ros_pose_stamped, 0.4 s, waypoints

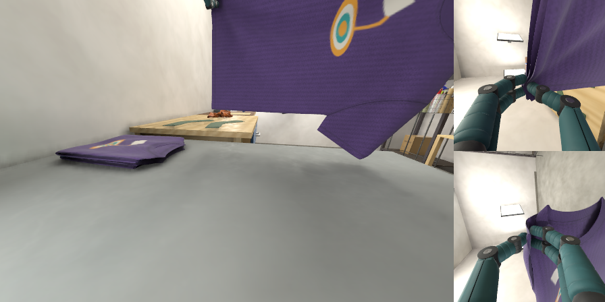R 757 -309 504, 95 0 -30, -30 0 -95, 0, tips 0 -9 143, 12 9 144, -12 8 144. L 762 305 506, 96 0 -30, -30 1 -96, 0, tips 0 5 141, 12 -11 146, -12 -11 146. Base. Head 22 18. Camera 187 35 189, 88 36 -31, 37 -93 0
right_pose: {position: {x: 0.7569, y: -0.3095, z: 0.5037}, orientation: {x: -0.570, y: 0.569, z: -0.420, w: 0.419}}
right_gripper: {position: 0.0000}
right_thumb: {thumb_x: 0.0000, thumb_y: -0.0086, thumb_z: 0.1429}
right_index: {index_x: 0.0115, index_y: 0.0089, index_z: 0.1444}
right_middle: {middle_x: -0.0115, middle_y: 0.0080, middle_z: 0.1440}
left_pose: {position: {x: 0.7622, y: 0.3049, z: 0.5058}, orientation: {x: -0.565, y: 0.573, z: -0.418, w: 0.421}}
left_gripper: {position: 0.0000}
left_thumb: {thumb_x: 0.0000, thumb_y: 0.0050, thumb_z: 0.1407}
left_index: {index_x: 0.0115, index_y: -0.0113, index_z: 0.1461}
left_middle: {middle_x: -0.0115, middle_y: -0.0109, middle_z: 0.1459}
base: {forward: 0.0000, left: 0.0000, turn_left: 0.000}
head: {pan: 0.383, tilt: 0.314}

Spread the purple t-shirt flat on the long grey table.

right_pose: {position: {x: 0.7537, y: -0.3095, z: 0.5439}, orientation: {x: -0.569, y: 0.569, z: -0.421, w: 0.419}}
right_gripper: {position: 0.0003}
right_thumb: {thumb_x: 0.0000, thumb_y: 0.0175, thumb_z: 0.1267}
right_index: {index_x: 0.0115, index_y: -0.0109, index_z: 0.1343}
right_middle: {middle_x: -0.0115, middle_y: -0.0114, middle_z: 0.1342}
left_pose: {position: {x: 0.7590, y: 0.3049, z: 0.5450}, orientation: {x: -0.564, y: 0.572, z: -0.419, w: 0.423}}
left_thumb: {thumb_x: 0.0000, thumb_y: -0.0167, thumb_z: 0.1270}
left_index: {index_x: 0.0115, index_y: 0.0125, index_z: 0.1337}
left_middle: {middle_x: -0.0115, middle_y: 0.0128, middle_z: 0.1336}
base: {forward: 0.0002, left: 0.0000, turn_left: 0.000}
